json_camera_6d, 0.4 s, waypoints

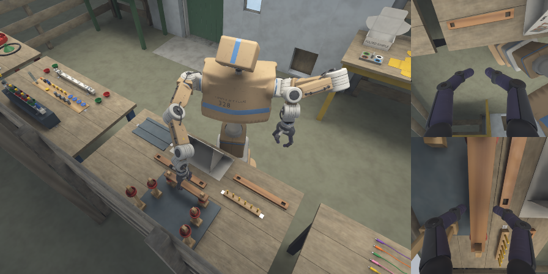R -116 266 1325, 4 61 79, 57 -67 48, 51, tips 0 -34 146, 0 34 146. L 399 32 1219, 7 63 77, -75 -47 46, 20, tips 0 19 146, 0 -18 147. Base. Camera 2200, -4 -61 -79
{"right": {"position": [-0.116, 0.266, 1.325], "rotation": [-0.817, -0.436, 0.377, 0.574, -0.666, 0.476], "gripper": 0.051, "thumb": [0.000, -0.034, 0.146], "index": [0.000, 0.034, 0.146]}, "left": {"position": [0.399, 0.032, 1.219], "rotation": [-0.657, 0.612, -0.441, -0.751, -0.472, 0.462], "gripper": 0.020, "thumb": [0.000, 0.019, 0.146], "index": [0.000, -0.018, 0.147]}, "base": [0.000, 0.000, 0.000]}

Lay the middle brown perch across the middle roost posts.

{"right": {"position": [-0.109, 0.198, 1.302], "rotation": [-0.732, -0.476, 0.488, 0.673, -0.617, 0.408], "gripper": 0.054, "thumb": [0.000, -0.036, 0.146], "index": [0.000, 0.034, 0.146]}, "left": {"position": [0.399, 0.032, 1.219], "rotation": [-0.654, 0.614, -0.443, -0.753, -0.471, 0.459], "gripper": 0.021, "thumb": [0.000, 0.018, 0.145], "index": [0.000, -0.019, 0.147]}, "base": [0.000, 0.000, -0.001]}
